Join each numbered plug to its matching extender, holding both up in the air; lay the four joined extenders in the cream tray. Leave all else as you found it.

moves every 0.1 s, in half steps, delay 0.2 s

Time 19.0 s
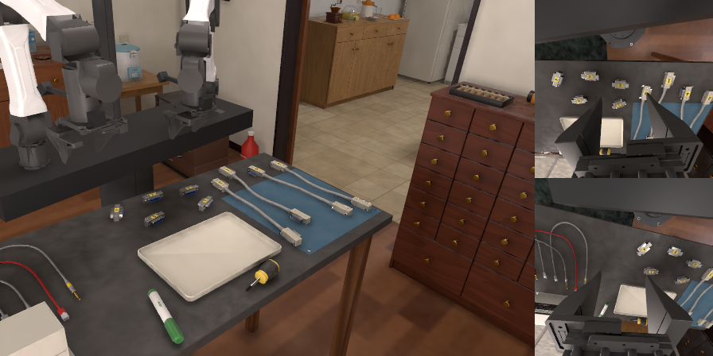C528 R407611466501600501559499580075 L452617523499600499561502579075

hold
R512506508499490496500 L510494507500496500500
R532516518499476489500 L524484516500492500500
R561530540499456483500 L549478525500484500500
R591544564499432477469 L576474532500476500500
R612554585501414471500 L600470537500468500500
R626562599502402467500 L615468535498462499500
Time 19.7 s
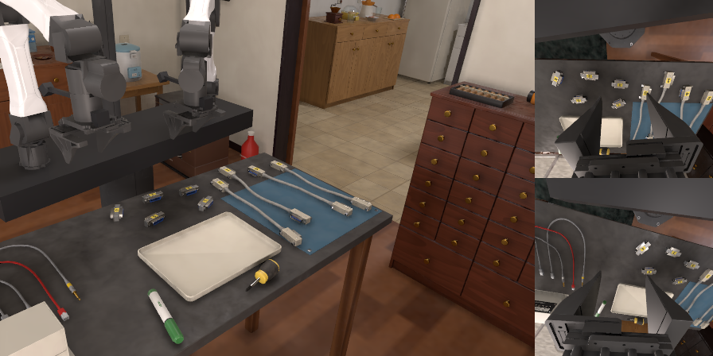C528 R411613469503600500552498586075 L455617524499600499559501581075

R632572608502394467500 L620488533500462500500
R633578612502392465500 L619518528504464501500
R643576615501392463500 L619528522504466501500
R655570615500392458500 L619526514500468500500
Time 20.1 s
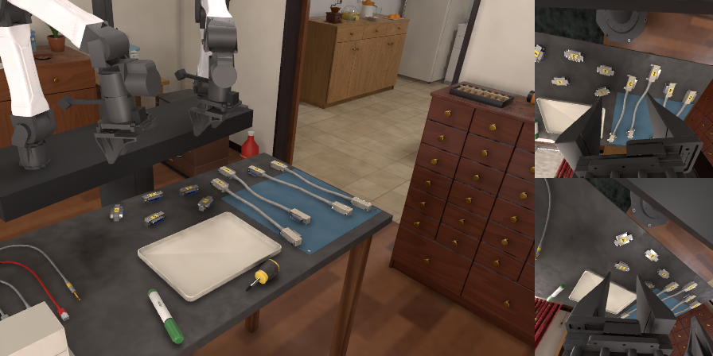C528 R426620483514599504509495599044 L472615527499600498543502590075

R657572617503394457500 L611524507498470499500
R650576617502398459500 L594520502496470499500
R637578607503414463500 L569510494496478499500
R616580594506432468500 L543502488494486498500
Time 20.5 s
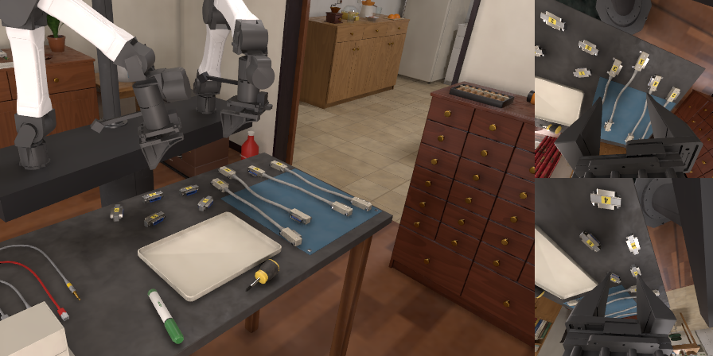C528 R440630497520597512467495594044 L486617530499600499528501596075

R586576574505456478500 L525500487
R557570553506476487500
R538552535504488493500
R526532523504494495500
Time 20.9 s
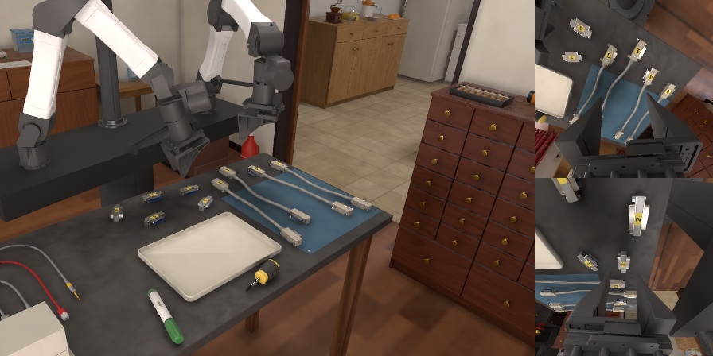C528 R454644511524595522435499576044 L494618531500600498520502598075

R523516515504496495500
hold
hold
hold
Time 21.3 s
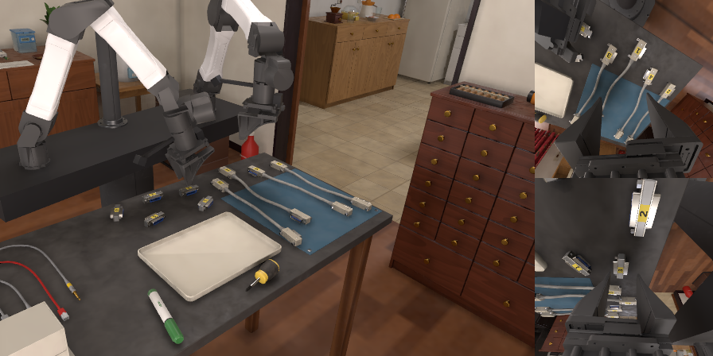C528 R455649513523595522434499575044 L494618531500600498520502598075

R517504512
R523508507499496496500
R531516501496496493500
R535526500
R537536501
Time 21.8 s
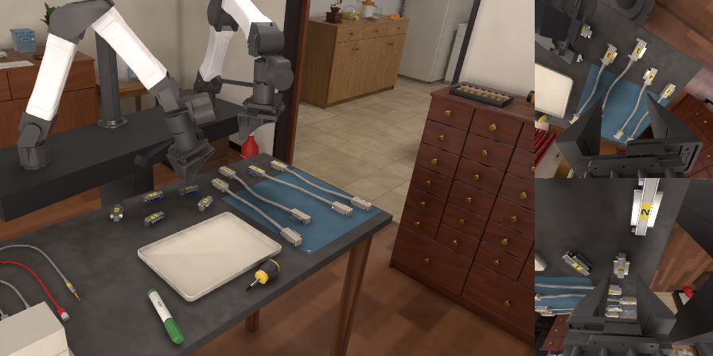C528 R456649513524595522434499575044 L494618531500600498520502598075

R532542504
R527542506495498494500
R523534507497498495500
R520526508497498495500
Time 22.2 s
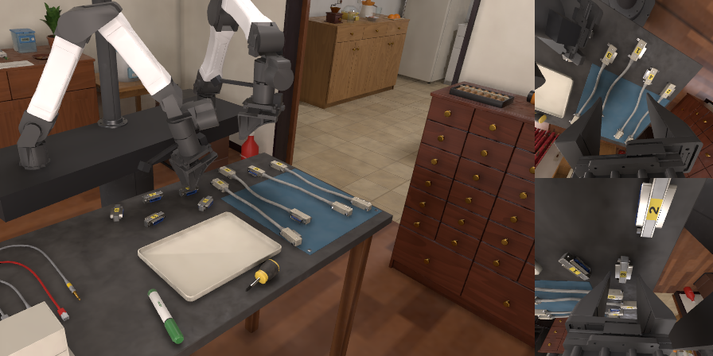C528 R458654513524595522433500575044 L494618531500600498520502598075

hold
hold
hold
R518506503497498495460
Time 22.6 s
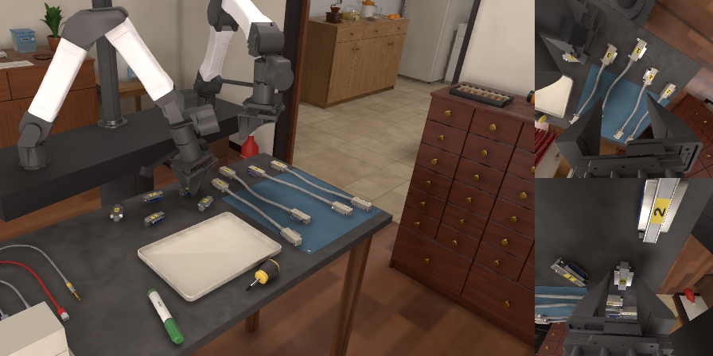C528 R458657514523595521433500574044 L494618531500600498520502598075

R518506503497498495460
R518506503497498495465
hold
hold
hold
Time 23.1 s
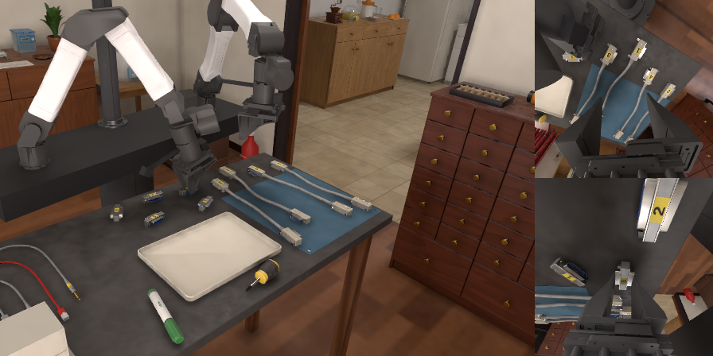C528 R458657514523595521433500574027 L494618531500600498520502598075

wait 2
R510478501497500497500 L527496485484510483500
R504450501501500498500 L547486483471524466500
R500420506510508503500 L564476484456540445500
R500392513523516507500 L570464490445554427500
R516360522540530506500 L560448487438562414500
R533342529557544505500 L547444477436568407494
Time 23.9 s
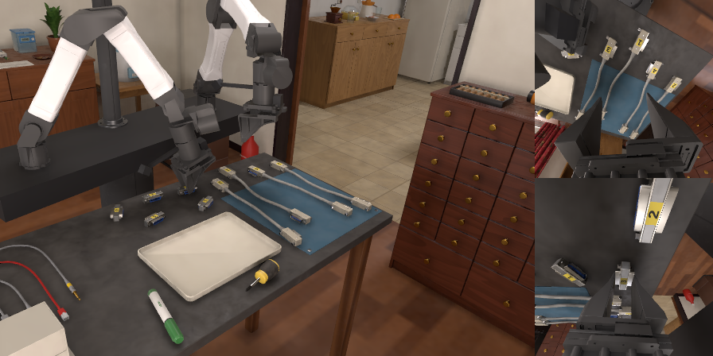C528 R456653513521595522434497575027 L497619531511599487531509595075

R544334526569556507500 L522448469441568407500
R549334523577560509500 L497454461445568406500
R551342518575558508500 L474456456445568406500
R550356513567550506500 L458452454443566407500
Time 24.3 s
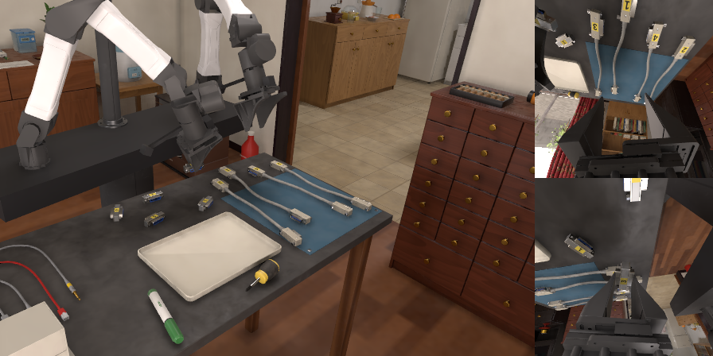C528 R464634515528588538450480584027 L498614533536583457561515578069

R541384508551536503500 L440446450438562410500
R527412506534524500500 L420438446435560413500
R515438507521512498500 L398438444431560418500
L384444448432558429500
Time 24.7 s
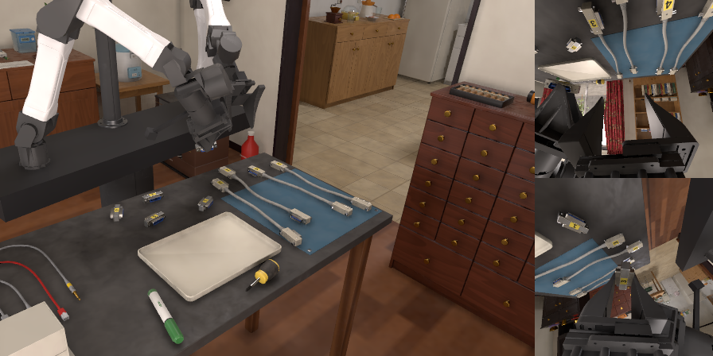C528 R471620514537578551468459585027 L487614530542557429585503552069

R502462507 L393464455440550442500
L417480458453540456500
L454488446467526471500
L483494440482516484500
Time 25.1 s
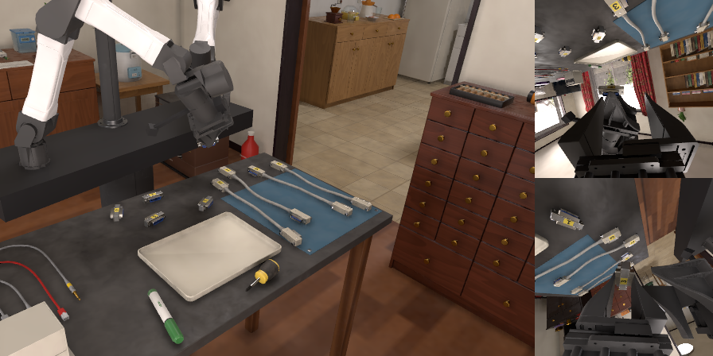C528 R471619514537576553470456584027 L469614526528530409596489526069

L499492448488508492500
L502488459493504496500
L502478465
hold
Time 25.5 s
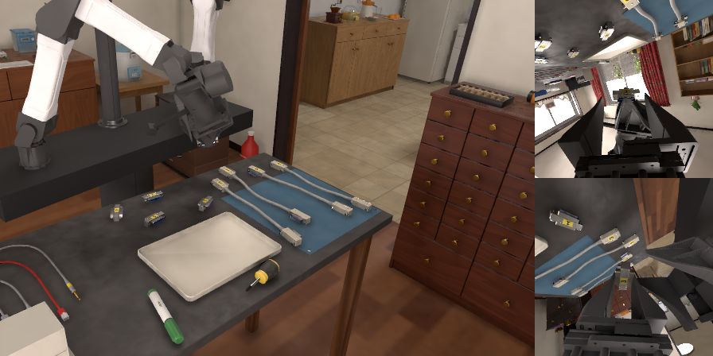C528 R471619514536576553470456584027 L467618521525526407596484521069

L504480480492502498500
hold
hold
L508482480
L512480474493500496500
